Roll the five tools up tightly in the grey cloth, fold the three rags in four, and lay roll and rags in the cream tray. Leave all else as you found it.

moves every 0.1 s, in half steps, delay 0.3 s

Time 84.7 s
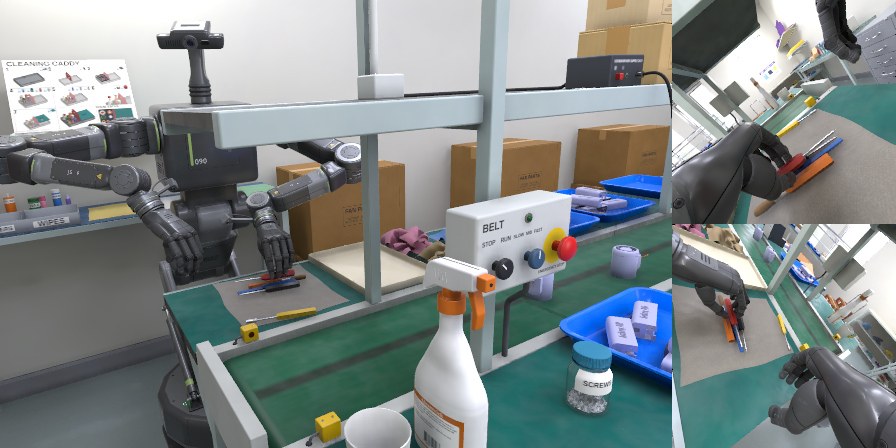C516 R409592494500600500591500459039t515520624i521574625m504574625r488575622l472577609e310529510 L455608519515590459469544584012t515467625i521440625m504441626r487444622l473444609e508552593

Lt500501500i500498500m500497500r500498500l500497500
L500496500t500502500i500497500m500497500r500497500l500497500
Lt500503500i500496500m500496500r500496500l500496500
Li500497500r500495500l500495500
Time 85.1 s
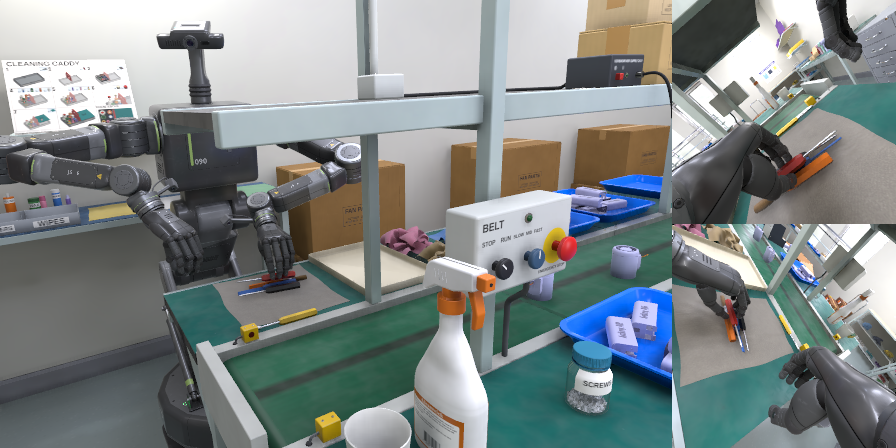C516 R409592494500600500591500459039t515520624i521574625m504574625r488575622l472577609e310529510 L455608518515590459469544584016t515470625i521439626m504439626r487442622l473443609e508552593

Lr500496500l500495500
Ll500497500
Lt500499499r500497500l500496500
hold
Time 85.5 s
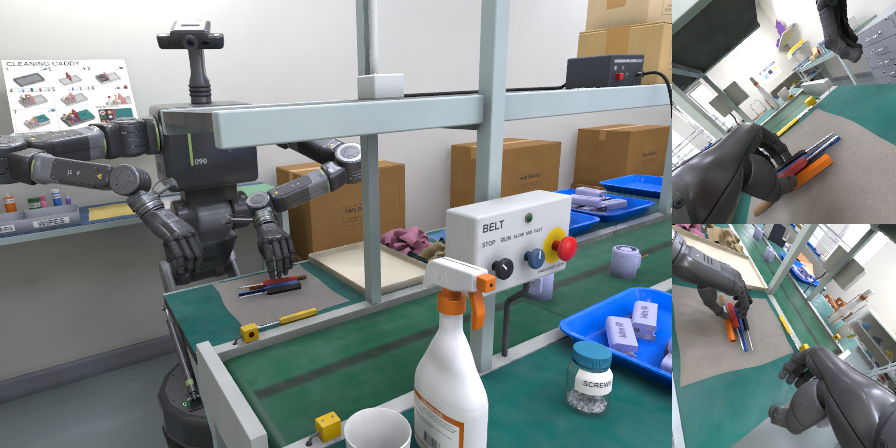C516 R409592494500600500591500459039t515520624i521574625m504574625r488575622l472577609e310529510 L455608518515590459469544584022t515472625i521435626m504435626r487438622l473437609e508552593

Lr500499500
hold
Lm500500499
hold
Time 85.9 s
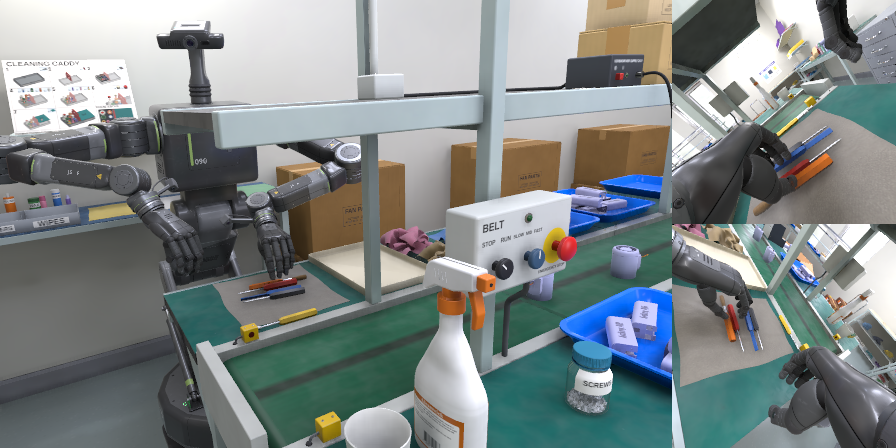C516 R409592494500600500591500459039t515520624i521574625m504574625r488575622l472577609e310529510 L455608518515590459469544584022t515472624i521435626m504435626r487434622l472433609e508552593

L501496503
L501492503
L501488503
L501486503e502488496
L502484501
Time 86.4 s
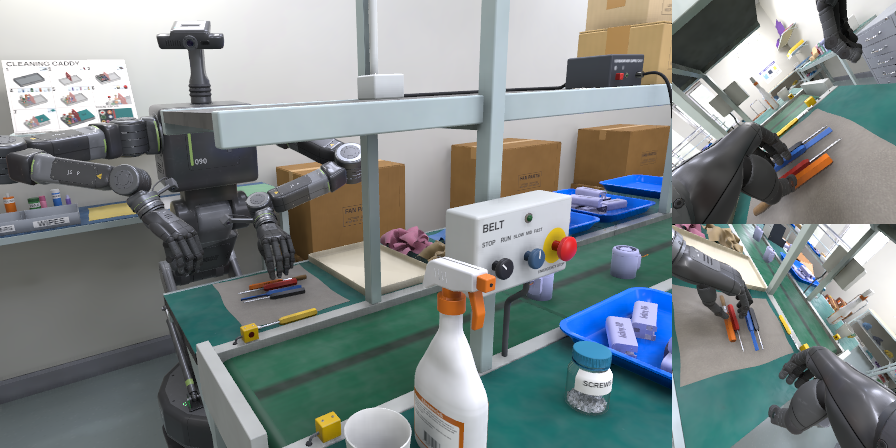C516 R409592494500600500591500459039t515520624i521574625m504574625r488575622l472577609e310529510 L455608518515590459469544584021t515471624i521435626m504435625r487435622l472433609e508552593

L504480497504498502500
L506470492512496504500
L509456487517494506500
L511450483519492507500e504456484
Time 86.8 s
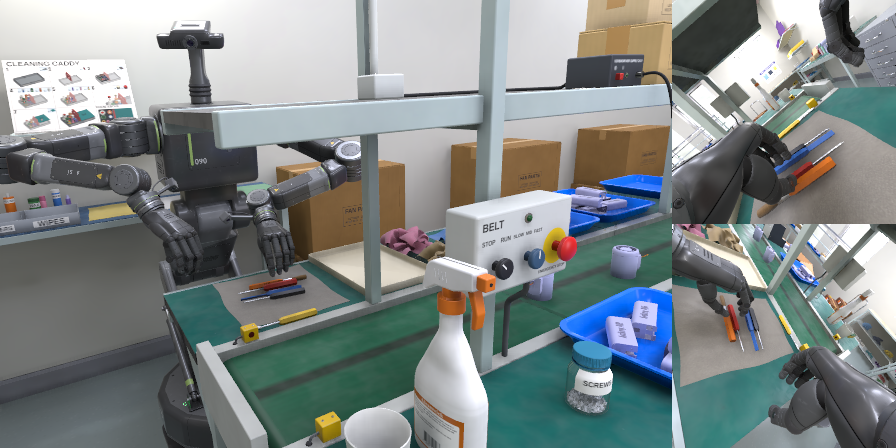C516 R409592494500600500591500459039t515520624i521574625m504574625r488575622l472577609e310529510 L455606518515590459469544584021t515471624i521435626m504435625r487435622l472433609e509550592

L510452485519492507500e501456485
L509460487515494505500e500464487
L505472491511496505500
L502486496
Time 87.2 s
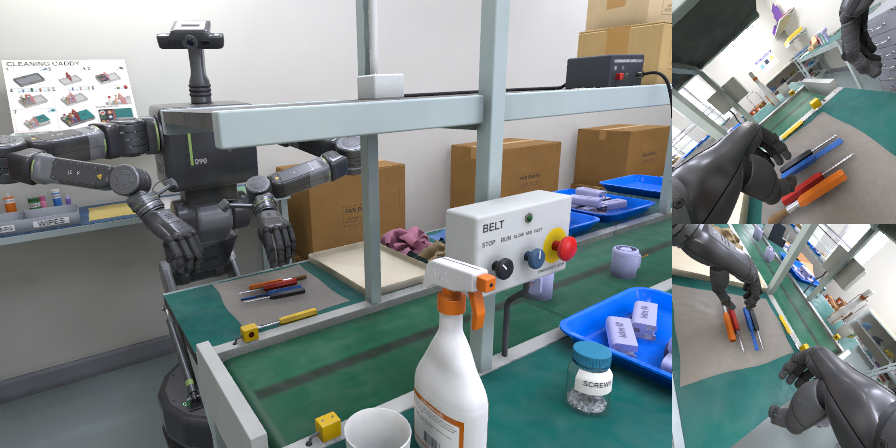C516 R409592494500600500591500459039t515520624i521574625m504574625r488575622l472577609e310529510 L457598515513595470464533587021t515471624i521435626m504435625r487435622l472433609e509542590

hold
hold
L508500488502500501500t500501500i500499499m500499500r500498500l500498500
L516502472504498502500t500505500i500495499m500495500r500495500l500494500
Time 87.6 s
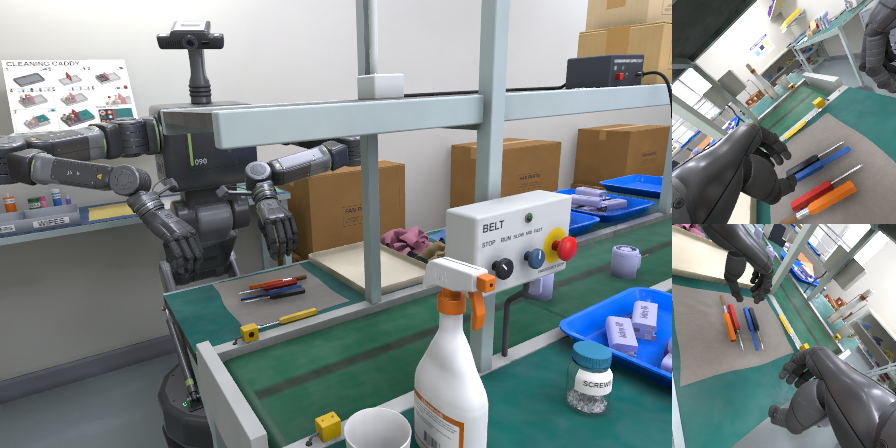C516 R409592494500600500591500459039t515520624i521574625m504574625r488575622l472577609e310529510 L458593514510597477460526588021t515471624i521435626m504435625r487435622l472433609e510539589

L527506451505496503500
L534508439507496504500i500496500e487492482
L538508430509496505500l500499500e482490477
L538508430509496505500e479492476
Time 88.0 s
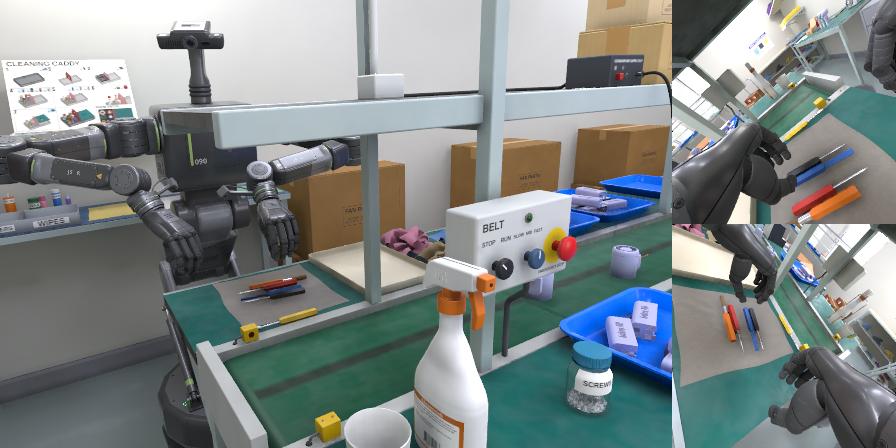C516 R409592494500600500591500459039t515520624i521574625m504574625r488575622l472577609e310529510 L460594510510597478459524588027t515474624i521432625m504432625r487431622l472429609e509539588

L538508430509494505500e473496473
L537508431509494505500e469498468
L532512433507496504500e465504467
L523518438505496503500e459508466
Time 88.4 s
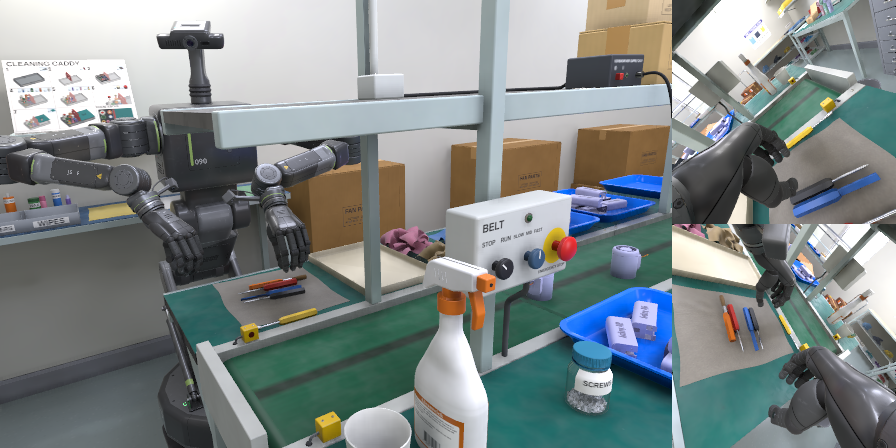C516 R409592494500600500591500459039t515520624i521574625m504574625r488575622l472577609e310528510 L467596496508599485456516588031t515476624i521430625m504430625r487430622l472427609e505538583

L509524446504496502500
L499526453504496502500
L492532458
L491530460502498501500
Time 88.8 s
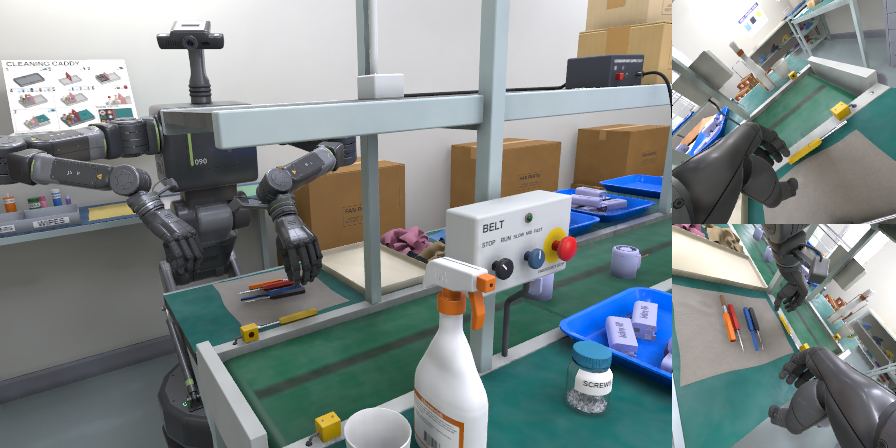C516 R409592494500600500591500459039t515520624i521574625m504574625r488575622l472577609e310528510 L473600482505599491453510588031t515476624i521430625m504430625r487430622l472427609e497539576

L492526467502498501500
L494518477
L497508487
hold
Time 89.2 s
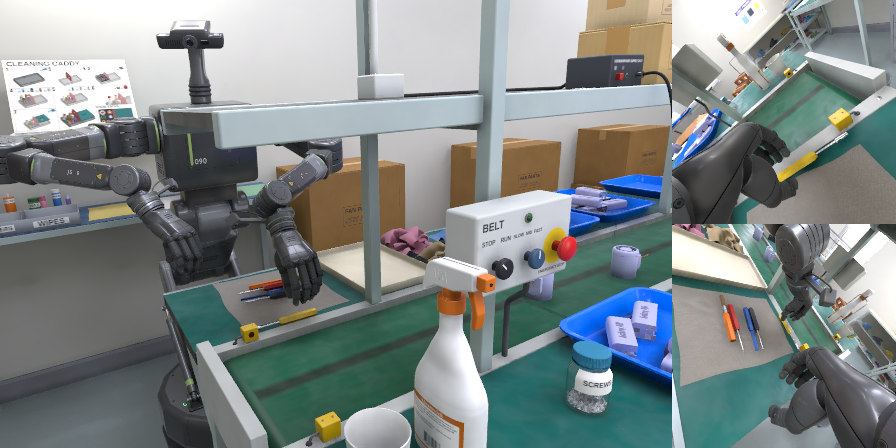C516 R409592494500600500591500459039t515520624i521574625m504574625r488575622l472577609e310528510 L471606474504600494451507587031t515476624i521430625m504430625r487430622l472427609e486543570

L501498503
hold
hold
L501508503
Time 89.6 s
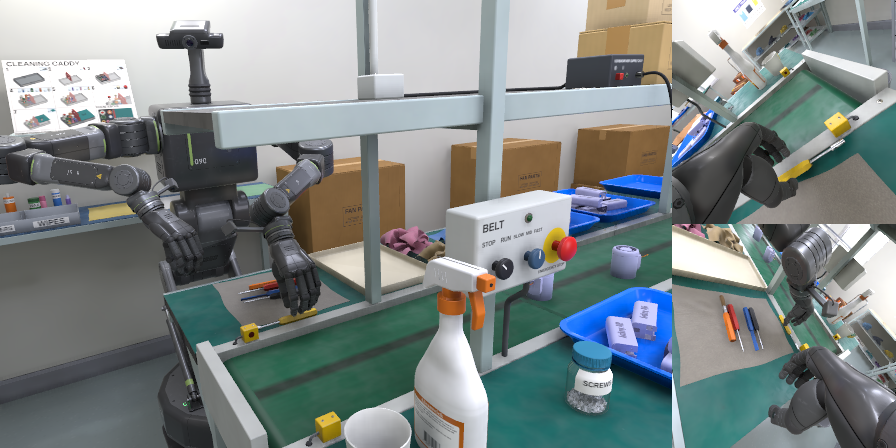C516 R409592494500600500591500459039t515520624i521574625m504574625r488575622l472577609e310528510 L471608471504600494451507587031t515476624i521430625m504430625r487430622l472427609e484544568

L501520503
L501526503
L499522502
L501514503
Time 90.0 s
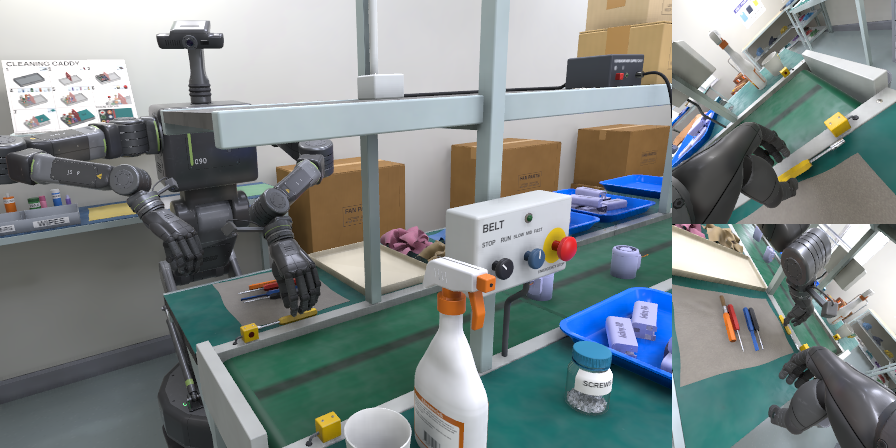C516 R409592494500600500591500459039t515520624i521574625m504574625r488575622l472577609e310528510 L471610471504600494451507587031t515476624i521430625m504430625r487430622l472427609e483545568

hold
hold
Lt500498500i500501500m500502500r500504500l500503500
Lt500496500i500504500m500504500r500506500l500505500
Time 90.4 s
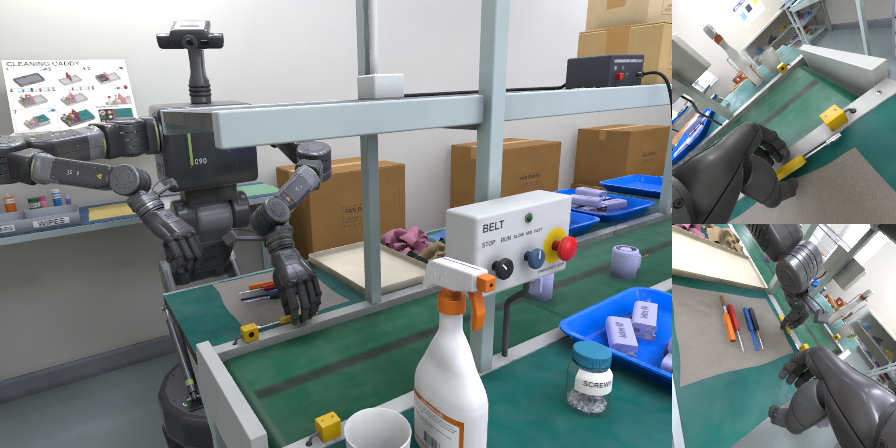C516 R409592494500600500591500459039t515520624i521574625m504574625r488575622l472577609e310528510 L471614471504600494451507587031t515476624i521430625m504430625r487430622l472427609e482547568

Lm500504500r500506500l500505500
Li500504500m500504500r500506499l500505500
Lt500496500i500504500m500504500r500506499l500505500
Li500504500m500504500r500506500l500505500
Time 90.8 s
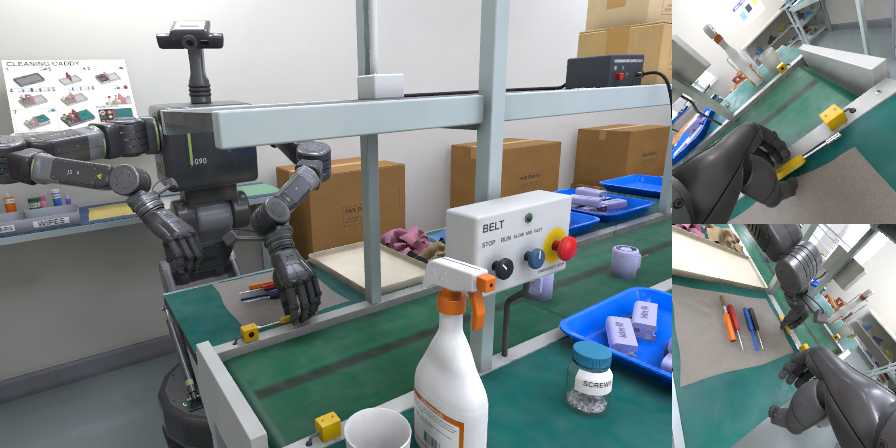C516 R409592494500600500591500459039t515520624i521574625m504574625r488575622l472577609e310528510 L471614471504600494451507587026t515475624i521433625m504433625r487435622l472431609e482547568

Lt500495500i500504500m500504500r500505500l500506500
Lt500495500i500504500m500504500r500505500l500506500
Lt500494500i500504500m500504500r500505500l500506500
L502500501t500493499i500504500m500504500r500505500l501506500
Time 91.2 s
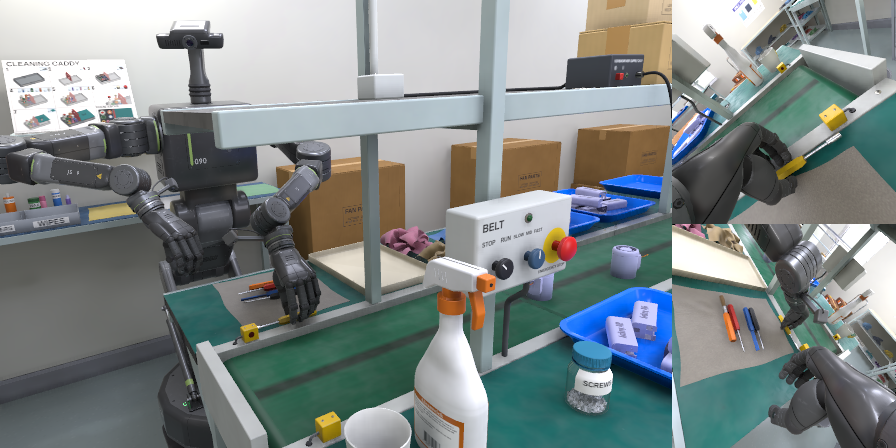C516 R409592494500600500591500459039t515520624i521574625m504574625r488575622l472577609e310528510 L471614471504600494451507587020t515473624i521437625m504438625r487442622l472438609e482547568

Lt500498499i500504500m500504500r501500500l501506500
Li500504500m500505500l500506500
Lt501494499i500501500m499500500r501502499l500501500
Lt501487497i499503498m500501499r500502499l500498500
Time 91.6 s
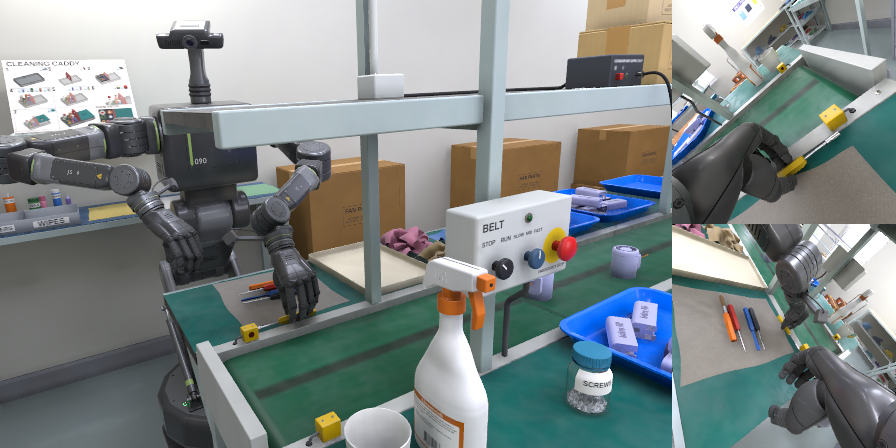C516 R409592494500600500591500459039t515520624i521574625m504574625r488575622l472577609e310529510 L471613471504600494451507587014t515471625i521442625m504443625r487445622l473445610e482547568

Lt502480495i499506497m500503498
Lt502478494i499508497r500502499l500499500
Lt502480494
Li500509497
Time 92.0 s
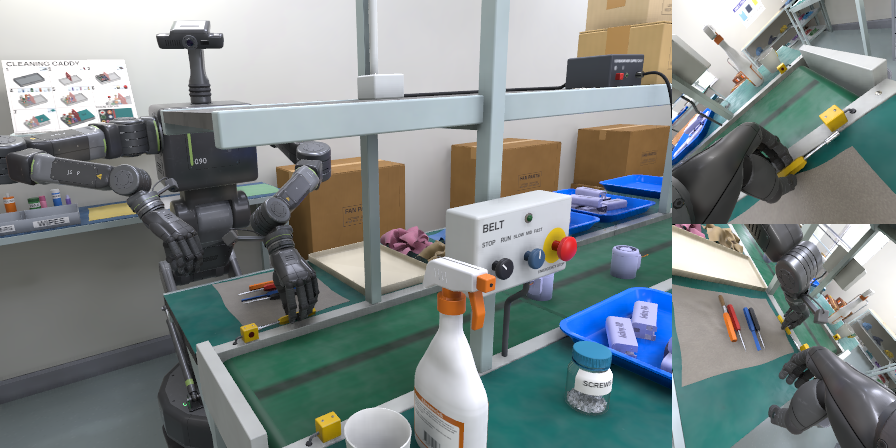C516 R409592494500600500591500459039t515520624i521574625m504574625r488575622l472577609e310528510 L471614471504600494451507587012t515470625i521442625m504443625r488445622l472446609e482547568

Lt502480494m500505498
hold
hold
L501490503
L502480505
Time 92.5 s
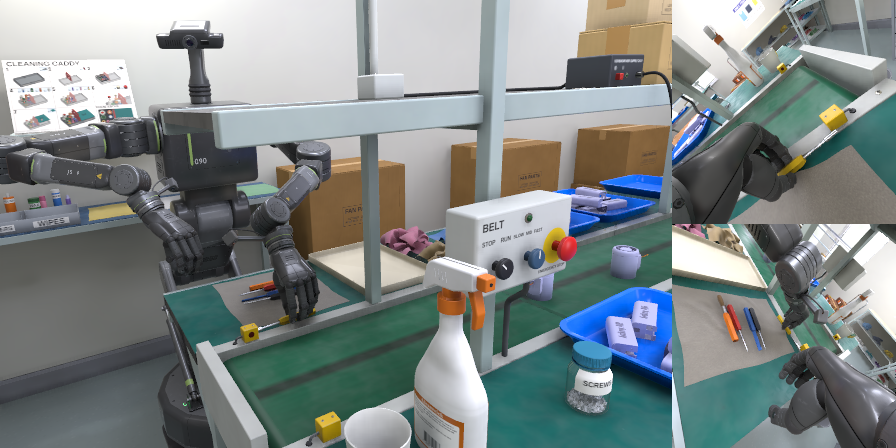C516 R409592494500600500591500459039t515520624i521574625m504574625r488575622l472577609e310528510 L471614471504600494451507587011t515469625i521442625m504443625r488445621l472446609e482547568

L502464505
L503456508e517472502
L503452513
L503458524
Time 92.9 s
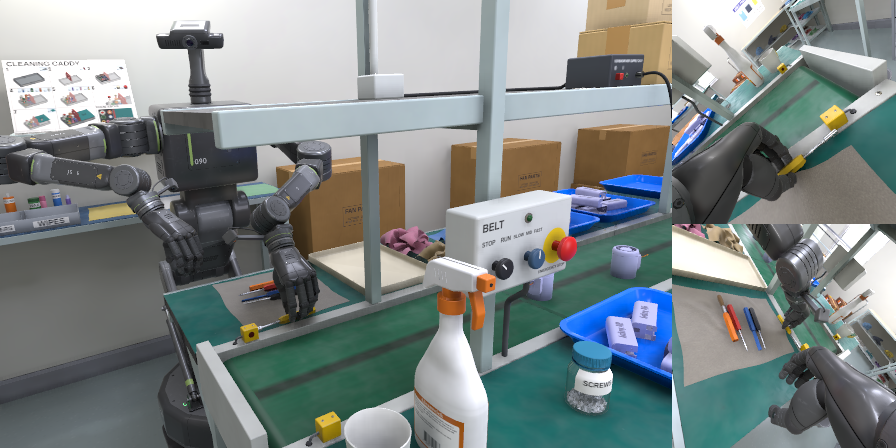C516 R409592494500600500591500459039t515520624i521574625m504574625r488575622l472577609e310529510 L471612471504600494451507587011t515468625i521441625m504443625r488445621l472446609e484545569

L502468544497504501500
L504476563494508499500
L503482578493510496500
L501486586493510496500e568490552
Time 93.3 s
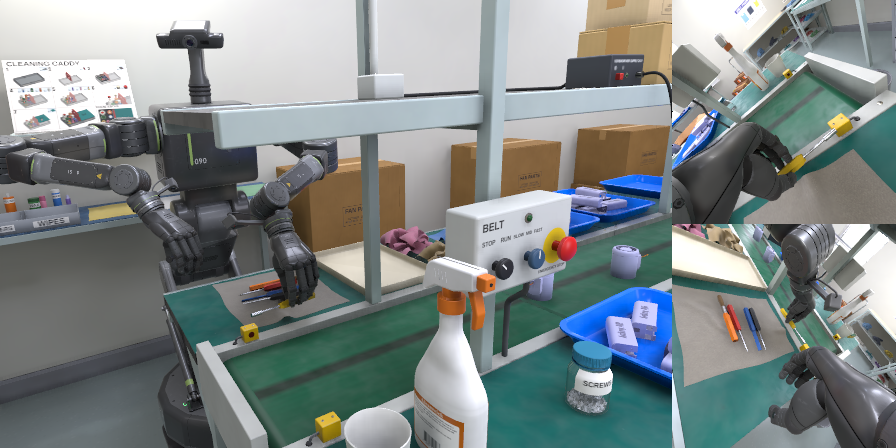C516 R409592494500600500591500459039t515520624i521574625m504574625r488575622l472577609e310528510 L471603474504600494451508587011t516468625i521441625m504443625r488445621l472446609e491540572

L492490586495510497500e556492549
L481494585496508498500e544496545
L466498584496506498500e531504536
L455502585496504498500e520510526
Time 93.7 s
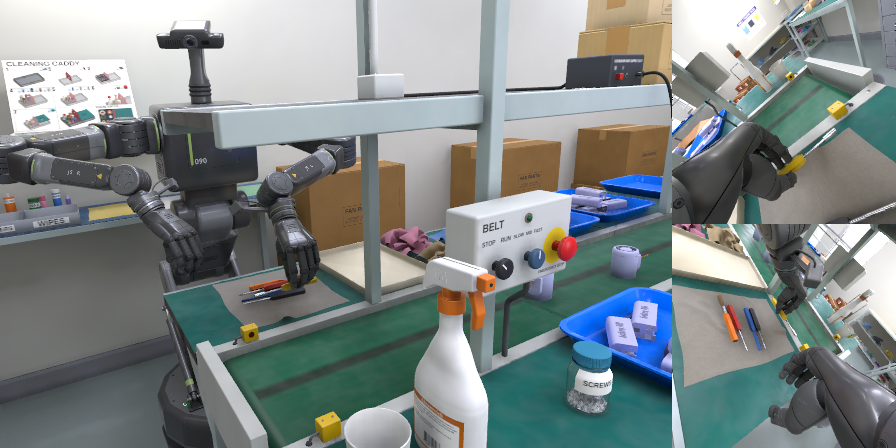C516 R409592494500600500591500459039t515520624i521574625m504574625r488575622l472577609e310529510 L471600489506599488457513589011t516468625i521441625m504443625r488445621l472446609e504539583

L448504584496504498500e514514521
L449500582496504498500e510514516
L449502582496504498500e505516512
L449504582496504498500e501518507
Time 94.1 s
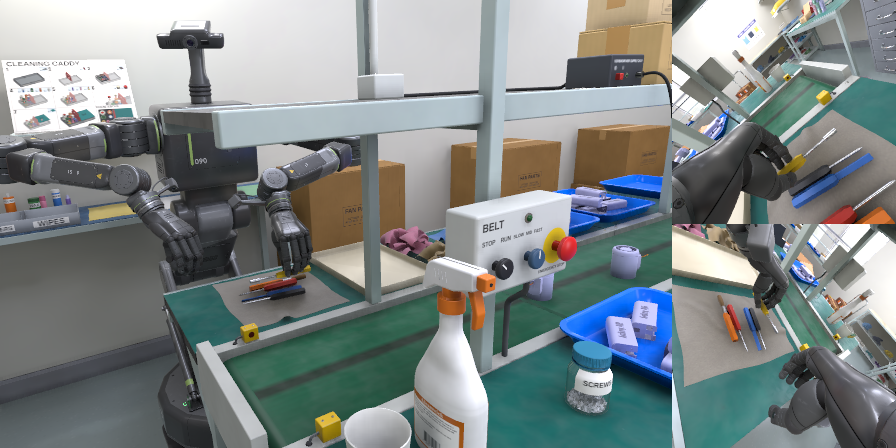C516 R409592494500600500591500459039t515520624i521574625m504574625r488575622l472577609e310529510 L464600506507599484461517591011t516468625i521441625m504443625r488445621l472446609e509540589

L458510569e496520503
L468520553498502499500e495522502
L482532531
L491538513
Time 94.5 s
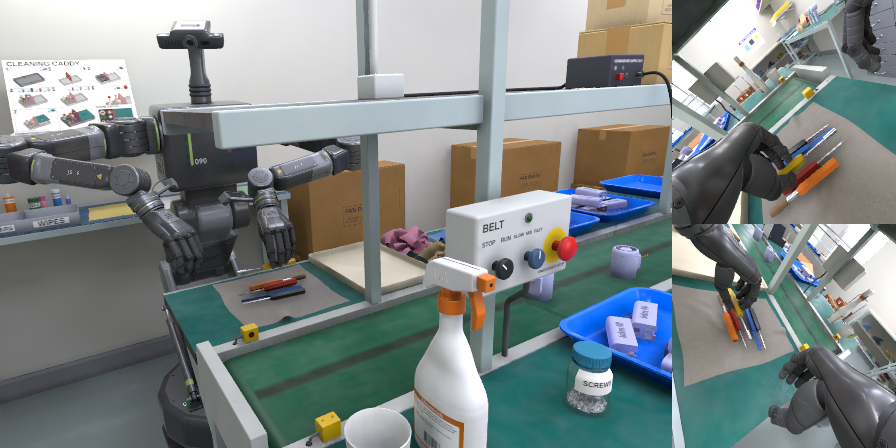C516 R409592494500600500591500459039t515520624i521574625m504574625r488575622l472577609e310528510 L454601521508598481464520591011t516468625i521441625m504443625r488445621l472446609e510544591

L497536505
L501526503
L501512503
hold
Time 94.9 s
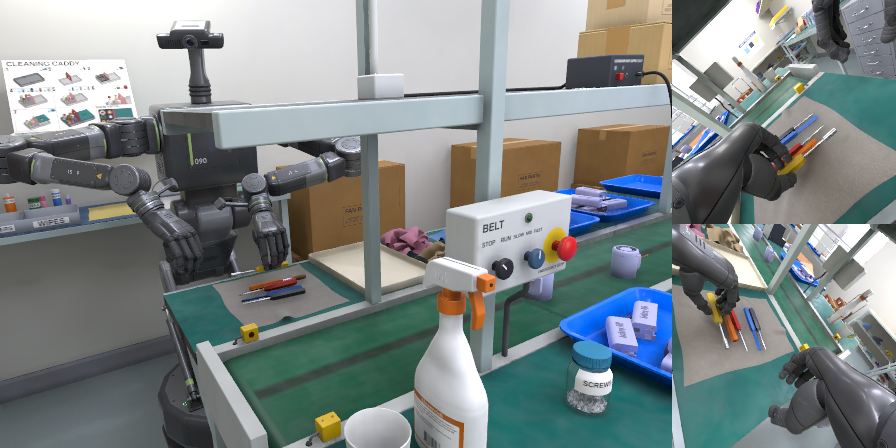C516 R409592494500600500591500459039t515520624i521574625m504574625r488575622l472577609e310528510 L450607527508598481465521591011t516468625i521441625m504443625r488445621l472446609e508549591

hold
L501504503
L500510504500502500500
L500512504
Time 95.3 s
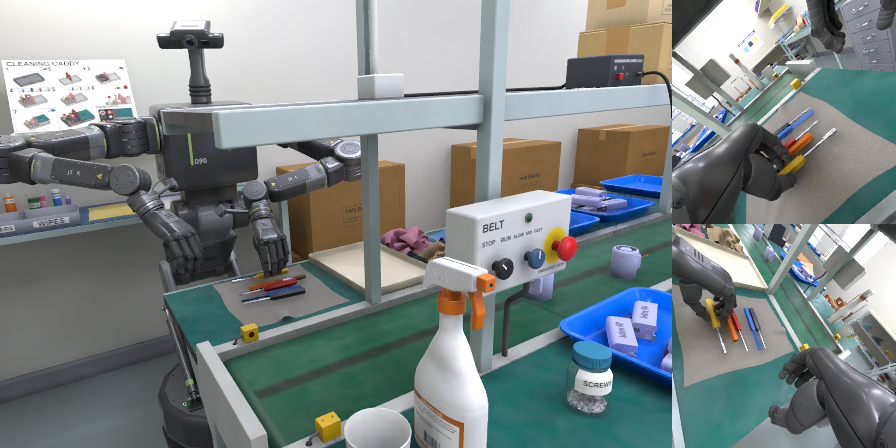C516 R409592494500600500591500459039t515520624i521574625m504574625r488575622l472577609e310528510 L450610527508598481464521591011t516468625i521441625m504443625r488445621l472446609e508550591

L500510504
hold
hold
L499498502
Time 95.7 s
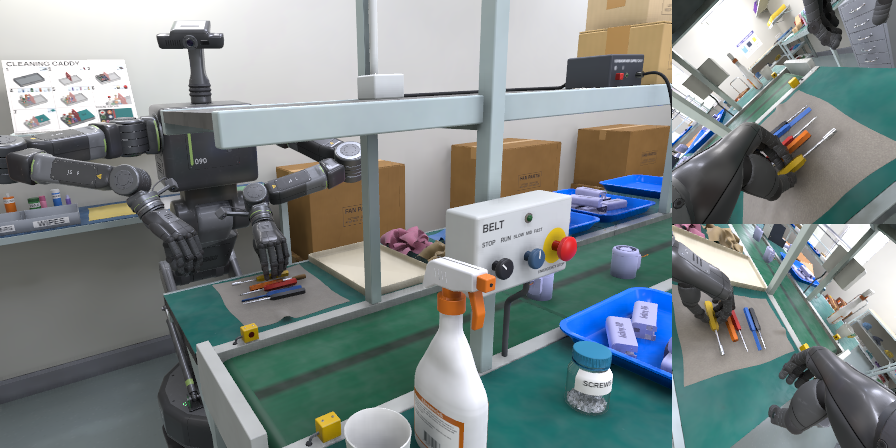C516 R409592494500600500591500459039t515520624i521574625m504574625r488575622l472577609e310528510 L450612527508598481465521592011t516468625i521441625m504443625r488445621l472446609e508552592

hold
hold
Lt500490497i500505498m500503499r500501500
Lt500499500i500501500m500501500r500501500
Lt500501500i500499500m500499500r500499500l500499500
